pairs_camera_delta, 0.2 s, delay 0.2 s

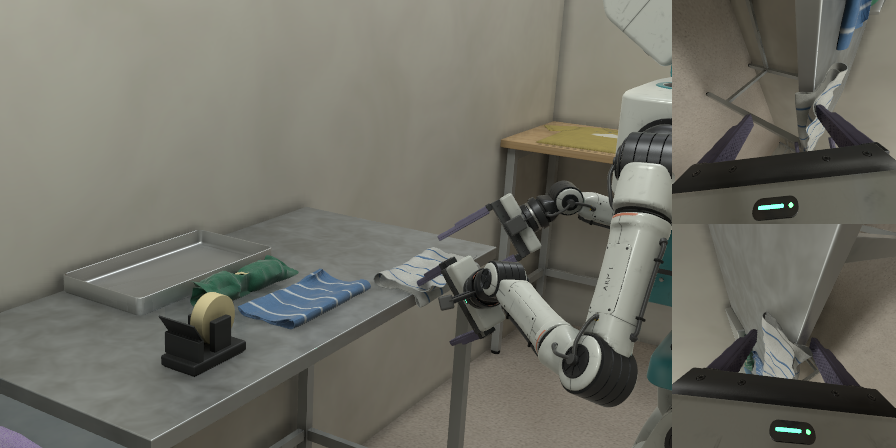R 252 73 1993, -86 49 11, 48 87 -10, 98. L 201 165 1819, -31 28 91, -48 -87 10, 118. Base. Camera 1446, 3 -96 -28

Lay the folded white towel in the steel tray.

R: position x=+7 y=-11 z=-7 | L: position x=+0 y=+0 z=+0 rotation rx=-0.1 ry=+0.0 rz=-0.1 grip=-1 | base forward=+0 left=+0 turn_left=+0.0
